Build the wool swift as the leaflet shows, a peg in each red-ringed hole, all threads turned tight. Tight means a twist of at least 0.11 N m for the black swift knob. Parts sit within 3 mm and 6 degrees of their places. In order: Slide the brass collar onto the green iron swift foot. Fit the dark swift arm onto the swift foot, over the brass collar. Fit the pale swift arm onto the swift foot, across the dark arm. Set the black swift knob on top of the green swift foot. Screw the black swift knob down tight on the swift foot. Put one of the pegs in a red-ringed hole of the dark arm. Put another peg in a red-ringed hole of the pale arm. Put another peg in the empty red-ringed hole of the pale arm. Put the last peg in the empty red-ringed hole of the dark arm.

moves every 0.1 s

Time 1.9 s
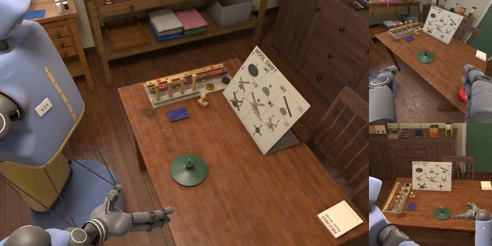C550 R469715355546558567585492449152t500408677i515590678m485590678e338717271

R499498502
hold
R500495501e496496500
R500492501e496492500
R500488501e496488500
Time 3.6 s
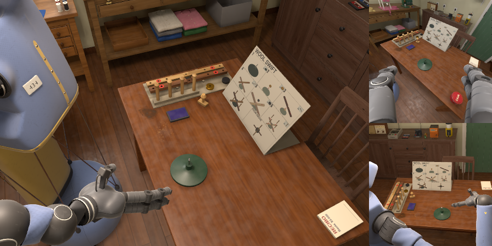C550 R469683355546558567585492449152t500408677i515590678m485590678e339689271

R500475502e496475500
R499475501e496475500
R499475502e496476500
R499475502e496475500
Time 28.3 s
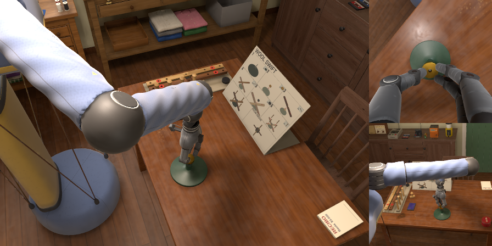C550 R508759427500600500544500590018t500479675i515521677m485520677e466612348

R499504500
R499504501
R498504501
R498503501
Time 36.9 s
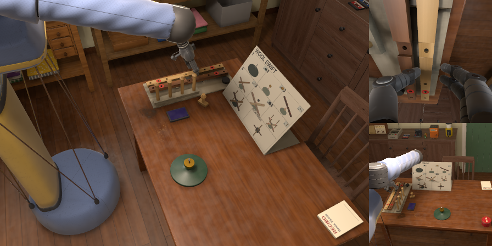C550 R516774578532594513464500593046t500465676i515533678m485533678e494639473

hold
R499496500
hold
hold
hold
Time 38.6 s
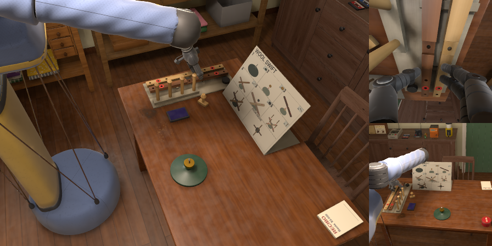C550 R521770565532594513464499593046t500465676i515534678m485533678e498635460

R500499496
hold
hold
hold
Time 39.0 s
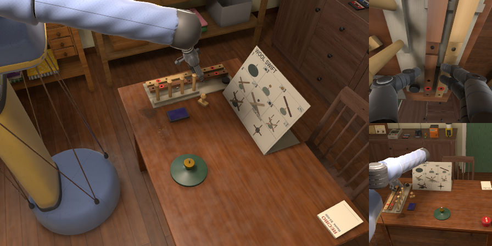C550 R521770564532594513463500593046t500465676i515534678m485533678e498634459

hold
R499500500500502500500t500504500i500496500m500496500
R499503501499504499500t500502500i500498500m500498500
R499509501t500507499i500495499m500495499
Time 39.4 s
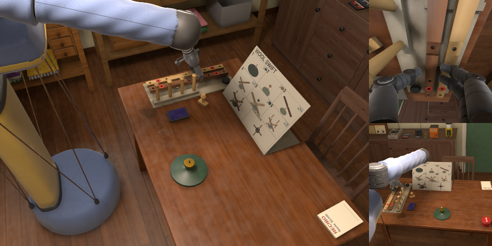C550 R521771564532594512466500594041t500468676i515531678m485531678e498635460

R499515501t500501500i500499500m500499500
R499516499500500500500t500506498i500498500m500495499
R498512501t500510497i500496500m500492498
R498510501t500499501i500508504m500500501
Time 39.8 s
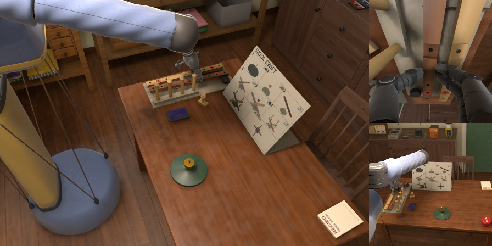C550 R522775564532594512467499594028t500473675i515520674m485527677e497638460

R498509501i500511505
Rt500496502i500514506
Ri500516506m500502500
Ri500518506
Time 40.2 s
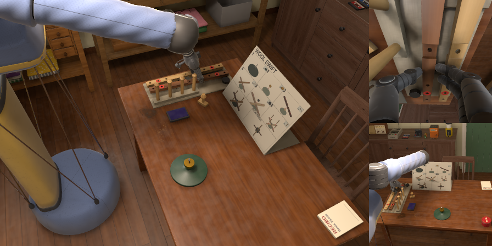C550 R522775564531594513467498594033t500469677i515520675m485529678e497638459

Ri500520506
Ri500521506
Rt500501499i500521504
Ri500518503
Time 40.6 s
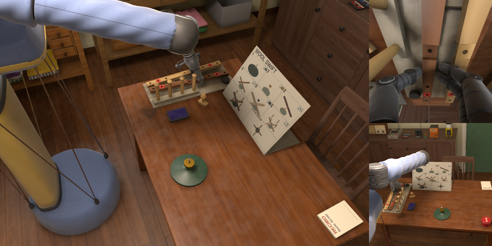C550 R522776564531594513467498594039t500469677i515531680m485529678e497639459

Ri500513501
Ri500509501
Ri500506500
R497500501t500495500i500509499m500504500
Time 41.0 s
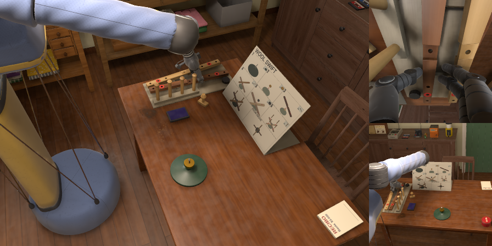C550 R522776564531594513467498594040t500470676i515536680m485529678e497639459

R497492501
R498480502498499499500t500496500i500505499e504486504
R499467501498496499500i500495499
R499465500499491500500i500491499m500501500
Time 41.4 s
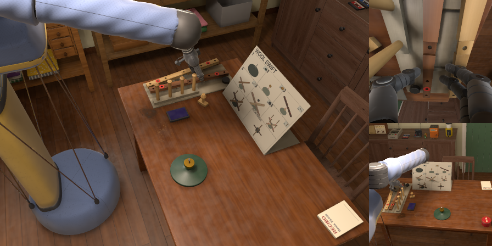C550 R521769564532594512464500593050t500465676i515543679m485533678e498634459

R498473499499486501500i500491499
R499482499499482501500
R499487500499481501500
R500488501499481502500e504484493
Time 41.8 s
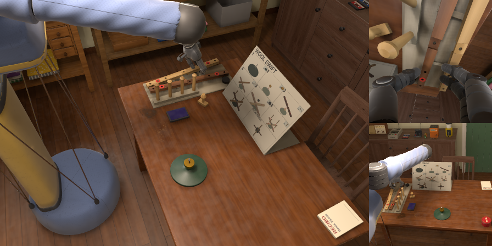C550 R521760564528594518443501582047t500465676i515535678m485533678e501626454

R499489501499480502500i500499500e504483494
R499489500499480501500
R498491499499481501500
R500491499499481501500
